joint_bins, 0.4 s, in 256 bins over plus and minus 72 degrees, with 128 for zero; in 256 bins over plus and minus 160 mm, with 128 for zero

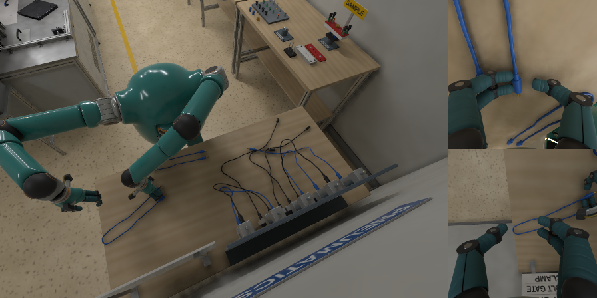R joints -16 104 46 116 108 -94 -58, 345 -421 176, 1 0 -100, 0 100 0, 50, tips 0 -34 146, 12 33 147, -12 33 147. L joints 134 -7 -110 70 130 -64 106, 318 -200 2, -5 13 -99, -94 -33 0, 27, tips 0 23 129, 12 -21 130, -12 -21 131. Torso joints 446. Base. Camera 708 -23 974, -42 20 -88, 40 92 2

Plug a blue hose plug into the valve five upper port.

128 128 128 128 128 128 128 102 128 128 128 128 128 128 128 128 128 128 128 128 128 128 128 128 35 128 124 128 128 132 128 128 133 128 128 128 128 128
